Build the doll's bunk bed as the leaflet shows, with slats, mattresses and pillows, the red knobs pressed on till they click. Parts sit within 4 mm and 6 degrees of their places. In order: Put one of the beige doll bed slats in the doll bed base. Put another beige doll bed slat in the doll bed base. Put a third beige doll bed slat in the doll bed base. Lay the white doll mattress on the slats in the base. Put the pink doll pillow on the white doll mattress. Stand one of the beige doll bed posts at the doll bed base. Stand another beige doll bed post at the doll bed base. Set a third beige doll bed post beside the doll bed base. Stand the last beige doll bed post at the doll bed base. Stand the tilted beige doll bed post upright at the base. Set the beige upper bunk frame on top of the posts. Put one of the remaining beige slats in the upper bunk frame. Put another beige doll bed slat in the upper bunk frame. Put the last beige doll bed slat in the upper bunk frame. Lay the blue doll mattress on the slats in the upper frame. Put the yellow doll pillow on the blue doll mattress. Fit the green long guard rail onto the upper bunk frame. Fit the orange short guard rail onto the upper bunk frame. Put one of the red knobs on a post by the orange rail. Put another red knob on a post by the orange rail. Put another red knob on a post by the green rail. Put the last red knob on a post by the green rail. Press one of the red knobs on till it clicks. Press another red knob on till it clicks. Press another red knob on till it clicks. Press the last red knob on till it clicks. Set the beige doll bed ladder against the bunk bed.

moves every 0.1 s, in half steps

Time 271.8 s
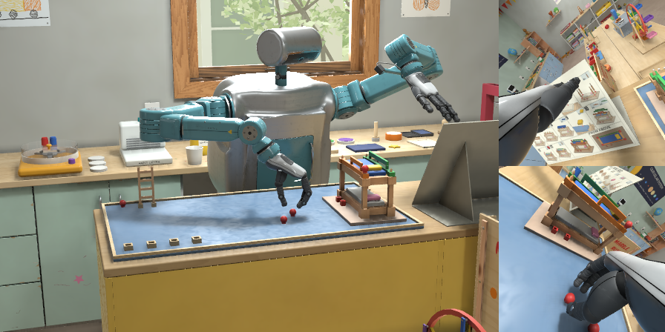C514 R526637700500600500597500477027t515526625i524568626m507568625e433587725 L619589730500600500441500581030t555396575i527357597m504347602e640558812

Re504462502
Re503462503
hold
hold
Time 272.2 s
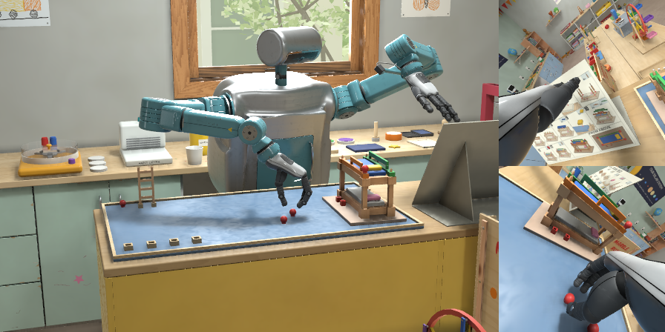C514 R526637700500600500597500476027t515526625i524568626m507568625e434580726 L619589730500600500441500581030t555396575i527357597m504347602e640558812

hold
hold
R500512500
R502522499e502502499
R502524499
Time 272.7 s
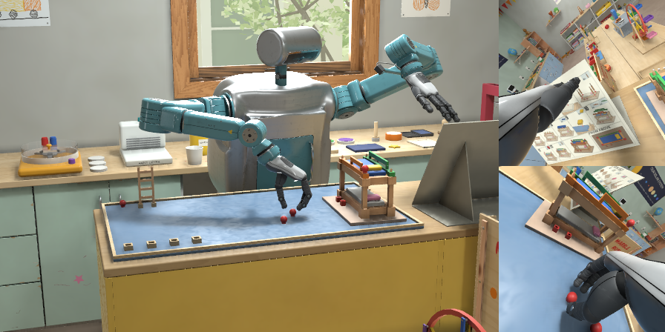C514 R526639700500600500597500477027t515526625i524568626m507568625e434581725 L619589730500600500441500581030t555396575i527357597m504347602e640558812

R502516499499500498500t501504500i500496500m500497500
R500512500t501506500i500494500m500495500
Ri500494500m500495500
Rt500505500i500494500m500495500
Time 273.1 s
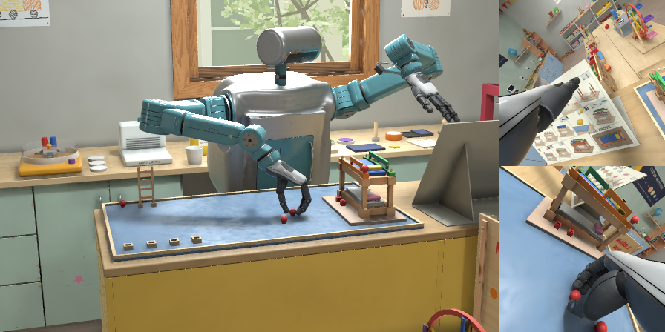C514 R526642700500600500597500477017t515531625i524563626m507564625e434582725 L619589730500600500441500581030t555396575i527357597m504347602e640558812

Rt500505500i500494500m500495500
Rt500505500i500494500m500495500
Rt500500499i499499500m500495500
Rt500504499i499496499m500499499
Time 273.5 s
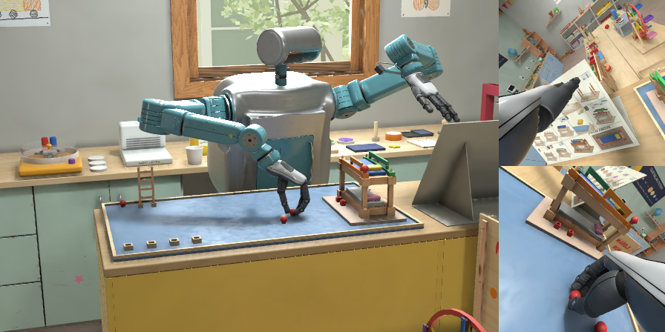C514 R526642700500600499597500477012t515533625i525559627m507559626e434582725 L619589730500600500441500581030t555396575i527357597m504347602e640558812

Rt501509497i499495498m500498498
Rt501512497i499494498m500498498
R500502500t501509497i499496498
Rt501509498i499495499m499497499
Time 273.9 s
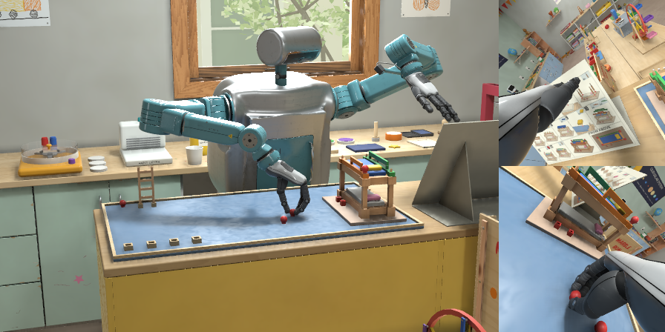C514 R526642700500600500597500477011t515534624i524559626m507559625e434582725 L619589730500600500441500581030t555396575i527357597m504347602e640558812

Rm499496499
R500498500
R501490502t502510497i499494498
R507476505m500496498
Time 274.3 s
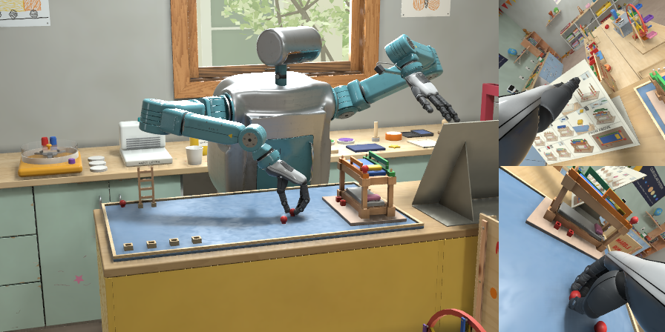C514 R526641700500600500597500477010t515534625i525559626m506559625e434581725 L619589730500600500441500581030t555396575i527357597m504347602e640558812

R521454518500502500500t502511497
R538438531i498493497
R550430541500504503500e537452494
R557426546500504503500e549442495
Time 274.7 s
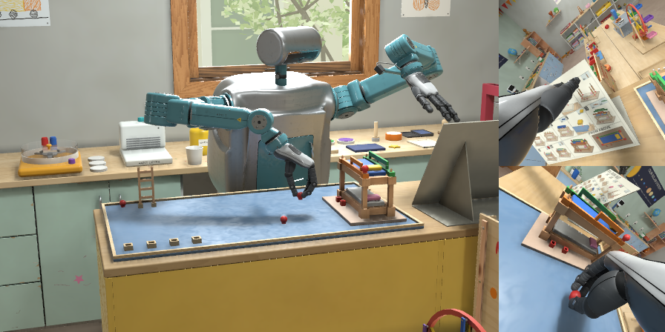C514 R533629706500600500597500475010t515534625i524558626m506559625e439575724 L619589730500600500441500581030t555396575i527357597m504347602e640558812

R561426551500504503500
R563430554500504503500
R563432554500504503500
R566432554498504501500t502512496
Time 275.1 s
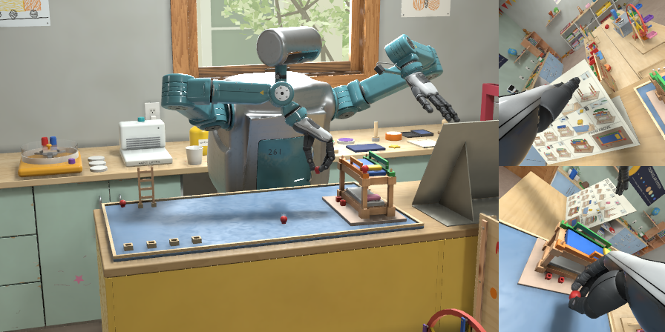C514 R546614717497600499596502472010t515534625i524558626m506558625e451564724 L619589730500600500441500581030t555396575i527357597m504347602e640558812

R566436554498504501500e571444514
R566444554500506503500
R558464548
R546486540498502501500
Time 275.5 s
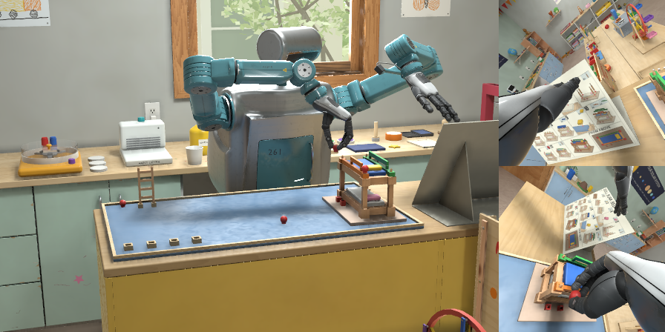C514 R559603728495600499595504468009t515534624i524559626m506559625e466553727 L619589730500600500441500581030t555396575i527357597m504347602e640558812

R528506523
R515516511
R504514505
hold
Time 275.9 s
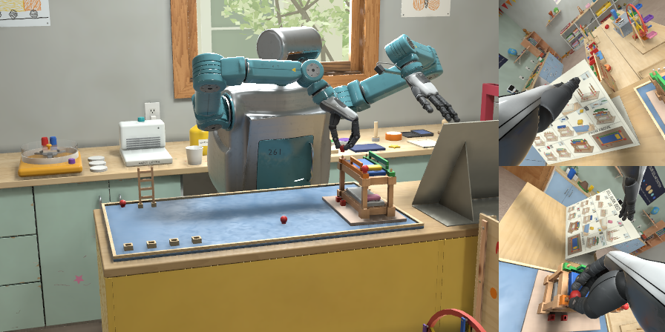C514 R563605731495600498595504468009t515534624i524559626m506559625e471553728 L619589730500600500441500581030t555396575i527357597m504347602e640558812

R500502500
R500502500500502500500
hold
hold
